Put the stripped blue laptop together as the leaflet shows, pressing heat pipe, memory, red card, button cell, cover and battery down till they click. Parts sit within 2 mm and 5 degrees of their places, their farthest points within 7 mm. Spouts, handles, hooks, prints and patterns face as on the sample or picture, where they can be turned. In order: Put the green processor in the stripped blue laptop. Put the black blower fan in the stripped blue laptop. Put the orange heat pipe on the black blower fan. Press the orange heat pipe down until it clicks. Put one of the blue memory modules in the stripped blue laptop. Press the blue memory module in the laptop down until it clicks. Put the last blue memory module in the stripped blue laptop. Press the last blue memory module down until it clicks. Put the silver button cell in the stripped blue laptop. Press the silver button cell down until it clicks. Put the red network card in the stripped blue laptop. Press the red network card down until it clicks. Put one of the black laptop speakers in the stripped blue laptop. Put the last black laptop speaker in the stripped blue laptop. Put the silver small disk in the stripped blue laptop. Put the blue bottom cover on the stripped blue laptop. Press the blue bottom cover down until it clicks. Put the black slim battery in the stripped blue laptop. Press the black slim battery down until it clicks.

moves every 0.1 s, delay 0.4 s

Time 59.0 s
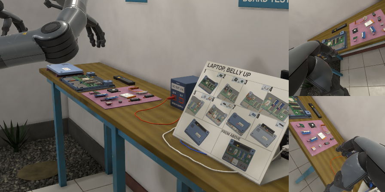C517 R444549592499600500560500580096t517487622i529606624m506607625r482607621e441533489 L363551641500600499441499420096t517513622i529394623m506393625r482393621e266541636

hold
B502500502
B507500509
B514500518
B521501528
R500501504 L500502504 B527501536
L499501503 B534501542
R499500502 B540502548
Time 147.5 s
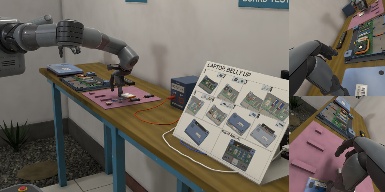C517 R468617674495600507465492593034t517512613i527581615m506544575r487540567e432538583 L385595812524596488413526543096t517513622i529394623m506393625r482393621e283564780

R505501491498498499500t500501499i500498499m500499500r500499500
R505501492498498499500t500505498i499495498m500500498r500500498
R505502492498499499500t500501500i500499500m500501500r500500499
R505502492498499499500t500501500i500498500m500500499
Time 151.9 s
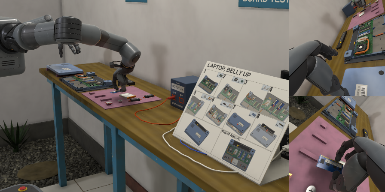C517 R471613670501600503461498592012t517526608i526565609m506544566r487541559e431535583 L385595812524596488413526543096t517513622i529394623m506393625r482393621e283564780

R473500547502502501500
R473500547502502502500
R473501546502502502500
R474500546502502501500
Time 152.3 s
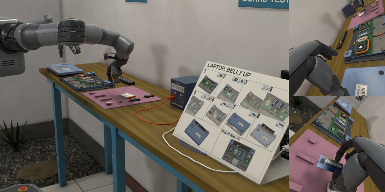C517 R461607689498600504463496593012t517526608i526565609m506545565r487542558e436539589 L385595812524597489413526543096t517513622i529394623m506393625r482393621e283564779

R474500546502502501500
R473500546502502502500e510514533
R475503544502502501500e508513534
R477506542502502501500e506512535
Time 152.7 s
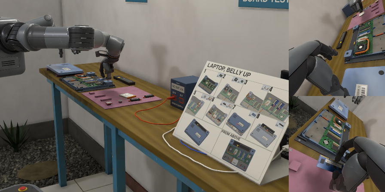C517 R451607707496600506465493593012t517526608i526565609m506545565r487542558e441545597 L385595812524597489413526543096t517513622i529394623m506393625r482393621e283564780

R480513535502501501500
R484518528502501501500
R491521516
R496520506501501500500
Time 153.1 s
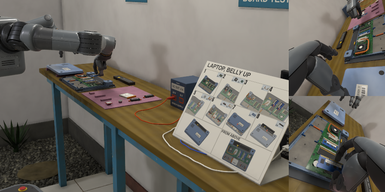C517 R439608728494599508468490594012t517526608i526565609m506545565r487542558e446551613 L385595812524597489413526543096t517513622i529394623m506393625r482393621e283564779

R499512501
R500504499
hold
hold
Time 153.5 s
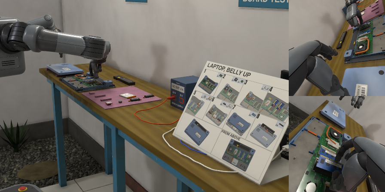C517 R432615741492599510469488594012t517526608i526565609m506545565r487542558e447558624 L385595812524597488413526543096t517513622i529394623m506393625r482393621e283564779

R502501500500501501500
R503503501500502502500
R502505500501502502500
R500505500
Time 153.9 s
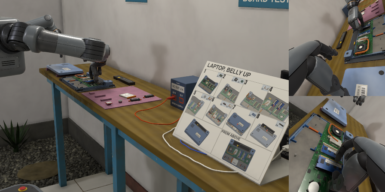C517 R432618741493599511470488594012t517526608i526565609m506545565r487542558e447559624 L385595812524596488413526543096t517513622i529394623m506393625r482393621e283564780

R500503500500500500500
hold
hold
Rt501502499
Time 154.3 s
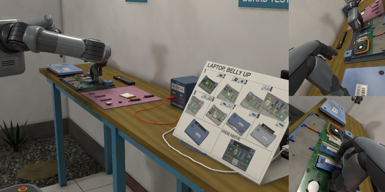C517 R433620741491599512472486595012t517527608i526565609m506545565r487542558e446561624 L385595812524596488413526543096t517513622i529394623m506393625r482393621e283564780

Rt501501500i500499500
Rt500499500i500501500
Rt500498500
Rt499497500i500502499
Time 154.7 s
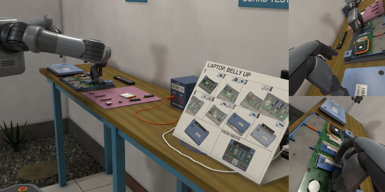C517 R433620741491599511472487595012t517527607i526565609m506545565r487542558e446561624 L385595812524596488413526543096t517513622i529394623m506393625r482393621e283564780

Rt499496501i500503500
Rt500496501
hold
Rt500496501
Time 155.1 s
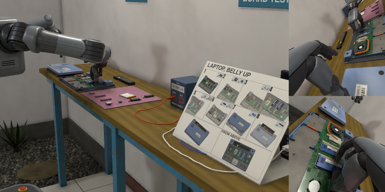C517 R433620741491599511472487595013t517526607i526566609m506545565r487542558e446561624 L385595812524596488413526543096t517513622i529394623m506393625r482393621e283564779

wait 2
R500495499t500490502i501506500m500499503r500499503
R500488499t500484505i501512503m500500505r500499505
R499481501t500482511i501516510m500500506r500499506
R497480504t500486514i501513514m500500506r500499505
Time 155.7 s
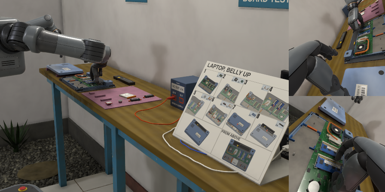C517 R433620741491599511472487595017t517523607i526569609m506545565r487542558e447561624 L385595812524596488413526543096t517513622i529394623m506393625r482393621e283564779

R492484509502499499500t500493511
R487492514503499498500i500504506m500499503r500500502
R486498516503499498500i500503502
R487501515502499499500i500502501m500500501r500500501e500501512
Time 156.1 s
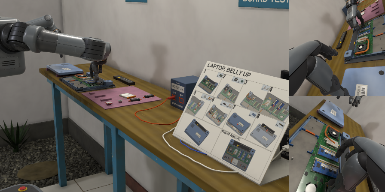C517 R433614741491599511472487595040t517507615i527583616m506544571r487541564e447559624 L385595812524597488413526543096t517513622i529394623m506393625r482393621e283564780

R492505510502499499500
R496508505
R499510501
R500510500
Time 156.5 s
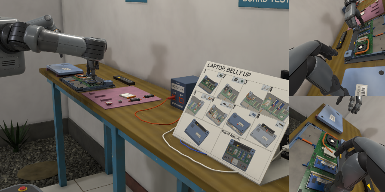C517 R427611747493599515470484594048t517503623i527590625m506543574r487540566e447559628 L385595812524597488413526543096t517513622i529394623m506393625r482393621e283564780

R500509500
R500512500
R501515500
R501518499
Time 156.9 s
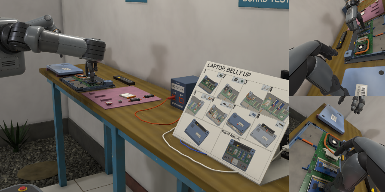C517 R426614750494598516469483594048t517502623i527590625m506544575r487540566e447560631 L385595812524596489413526543096t517513622i529394623m506393625r482393621e283565780

R501521499t501502501
R501523498t501503501
R502523498
Rt501504502
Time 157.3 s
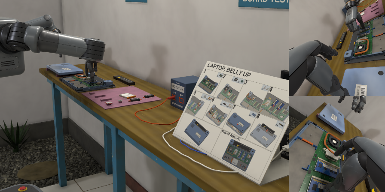C517 R425614750495599515469484594050t517501623i527590625m506544575r487540566e447561632 L384594812524596489414526543096t517513622i529394623m506393625r482393621e283565780

hold
Rt501505502
R502521497t500504500i500497497
R502514497t500507494i499492489
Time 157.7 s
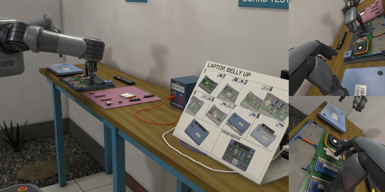C517 R425615750496599514469486594050t517500623i527590625m506544575r487540566e447561633 L384594812524596489414526543096t517513622i529394623m506393625r482393621e283565780

R502504498t500510488i499489484
R503490496t501513485i500490487
R505474492t500511488i499490493
R510473479501500500500t500510494i499489499
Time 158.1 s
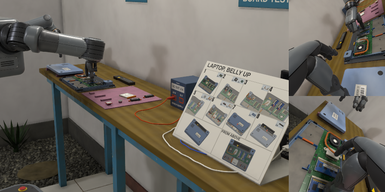C517 R425615750496599513469487594047t516502624i527587624m506544575r487540566e447560633 L384594812524596489414526543096t517513622i529394623m506393625r482393621e283565780

R516482466499501499500t500510498i499495500
R521492459t500505499i499495500
R523497456498501500500t500502500e496481460
R523500454497501500500t500501500
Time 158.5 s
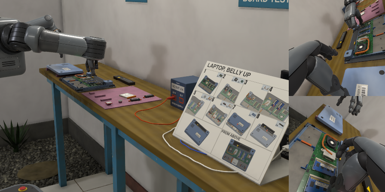C517 R428607745494599515470484594024t517517608i526572609m506544575r487540566e447556626 L385595812524596488413526543096t517513622i529394623m506393625r482393621e283565780

R523500453497501499500t500502500
R523500453497501499500t500501500
R524500454497501500500t500501499i500497499m500500499r500500499
R524500453497501500500t500501500i500500501m500500501r500500501
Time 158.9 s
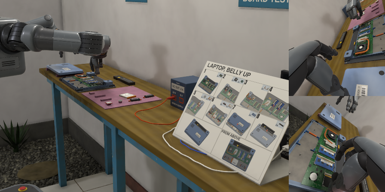C517 R438605726495599513472487595016t517523608i526567609m506544575r487540566e445549608 L385595812524596488413526543096t517513622i529394623m506393625r482393621e283564780

R524500454497501499500t500502500i500499500m500500499r500501500
R524500453497500499500i500501500m500500501r500500501
R524500454497500500500i500501500
R524500454497501500500
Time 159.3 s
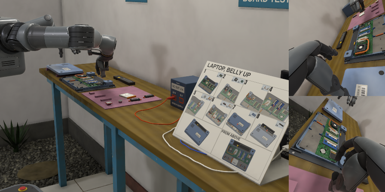C517 R447605708497599510473490596014t517524607i526566608m506544574r487540566e440543596 L385595812524596488413526543096t517513622i529394623m506393625r482393621e283564780

R524500453497501500500
R524500454497501500500
R523500455497501499500
R523503457498501499500
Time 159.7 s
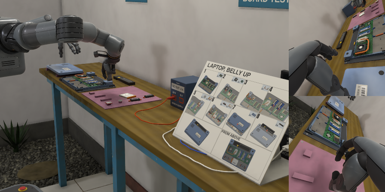C517 R457605687498600506474493596013t517526608i526566609m506544575r487540567e432534584 L385595812524596488413526543096t517513622i529394623m506393625r482393621e283564780

R521507460498501500500
R517515466498501500500
R513521475498501500500
R508522485
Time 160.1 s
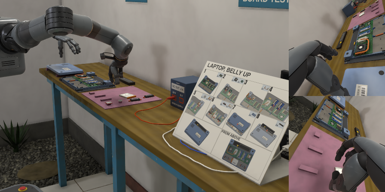C517 R467605666500600503476497597013t517526608i526567609m506544575r487540567e425526579 L385595812524596488413526543096t517513622i529394623m506393625r482393621e283564780

R503519494
R500511498
R500503500
hold
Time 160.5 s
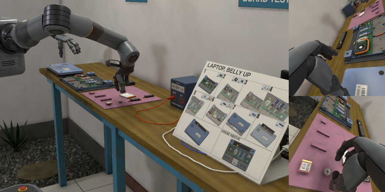C517 R474614652499600500477499597013t517526608i526567609m506544575r487540567e423526577 L385595812524596488413526543096t517513622i529394623m506393625r482393621e283564780

hold
R499501501500499500500
R499503501500498499500
hold
hold
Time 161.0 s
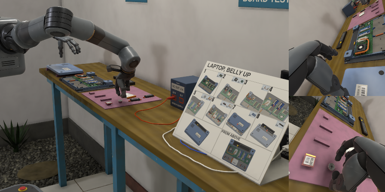C517 R475617652500600500477500597013t517526608i526567609m506544575r487540567e424527578 L385595812524596488413526543096t517513622i529394623m506393625r482393621e283564780

R499500500
hold
R500501500
R500505503500499501500
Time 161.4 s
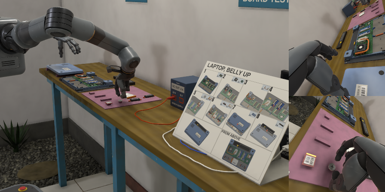C517 R474617652500600500476500597013t517526608i526567609m506544575r487540567e424528578 L385595812524596488413526543096t517513622i529394623m506393625r482393621e283564780

R499511507500498501500
R499513506
R500511502
R500506500
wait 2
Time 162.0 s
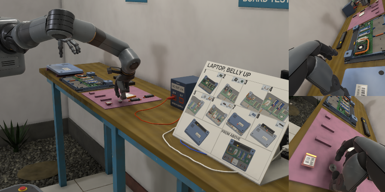C517 R474620653500600500474500597013t517526608i526567609m506544575r487540567e426530578 L385595812524596488413526543096t517513622i529394623m506393625r482393621e283564780

hold
Rt500505500i500495500
hold
Ri500495500
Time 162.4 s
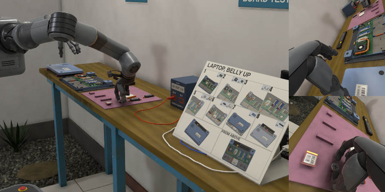C517 R474623654500600500474500597013t517526608i526567609m506544575r487540567e427532579 L385595812524596488413526543096t517513622i529394623m506393625r482393621e283564780

Ri500495500
Rt500497500i500499500
Rt500499499i500498498m500500498r500500498
Rt501501499i500498498m500500497r500500497
Rt501503499i500496499
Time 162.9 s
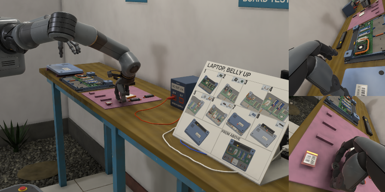C517 R474623654500600500474500597006t517530608i525562609m506544575r487540567e427532579 L385595812524596488413526543096t517513622i529394623m506393625r482393621e283564780

Rm500500497r500500497
Rt500503499i500497499m500500497r500500497
Rt500504499i500496499m500500497r500500497
Rm500500497r500500497
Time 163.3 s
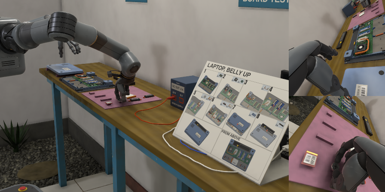C517 R474623654500600500474500597006t517529607i525560608m506544573r487540565e427532579 L385595812524596488413526543096t517513622i529394623m506393625r482393621e283564780

Rm500500497r500500497
R500497500m500500497r500501498
R501490500
R500481502t501505499i500496498m500500498r500501499
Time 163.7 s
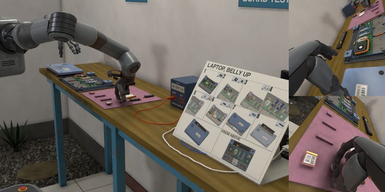C517 R474623654500600500474500597005t517530607i525559609m506544569r487540561e427532579 L385595812524596488413526543096t517513622i529394623m506393625r482393621e283564780

R497476504
R493475511
R488477520499500500500
R482483528
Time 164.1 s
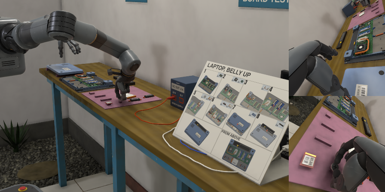C517 R474620654500600500474500597005t517530608i525558609m506544567r487541559e426531579 L385595812524597488413526543096t517513622i529394623m506393625r482393621e283564780

R478490536499500500500
R475495541498501499500
R474498544498501499500e514510512
R472500545e517514516
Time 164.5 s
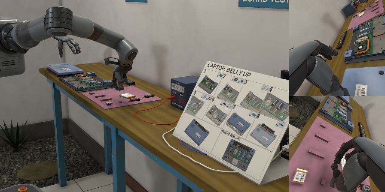C517 R470609661500600499474501597004t517530608i525558609m506544566r487541559e424527578 L385595812524596488413526543096t517513622i529394623m506393625r482393621e283564780

R472500546499500500500
R472501544498501500500
R473499545
R472500545499501499500
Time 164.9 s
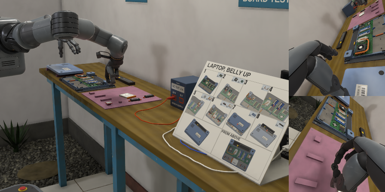C517 R459607679500600496475503597004t517530608i525558609m506544566r487541559e429530581 L385595812524597489413526543096t517513622i529394623m506393625r482393621e283564780

R472501545
R473501544499501500500e516517539
R475504541499501500500
R478510536
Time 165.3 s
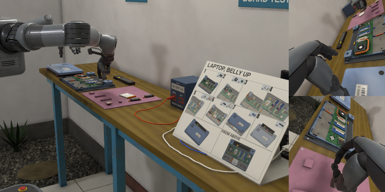C517 R445607702500600493475507597004t517530608i525558609m506544566r487541559e440542595 L385595812524597489413526543096t517513622i529394623m506393625r482393621e283564780

R481517530499501499500
R487521520
R494521509
R498515502
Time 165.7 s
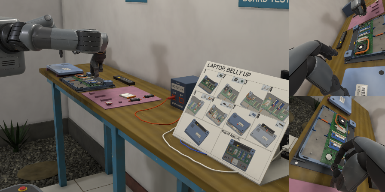C517 R436609719500600491476508597004t517530608i525558609m506544566r487541559e445548608 L385595812524597489413526543096t517513622i529394623m506393625r482393621e283564780

R499507500
R500501500
hold
hold
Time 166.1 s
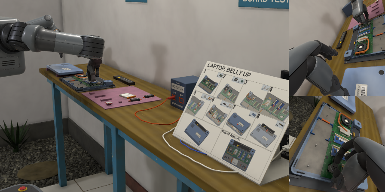C517 R431618726501599490477510597004t517530608i525558609m506544566r487541559e447556619 L385595812524597488413526543096t517513622i529394623m506393625r482393621e283564779

R501501500501501501500
R502502501502502501500
R502502502502502500500
R501502502501502500500
hold
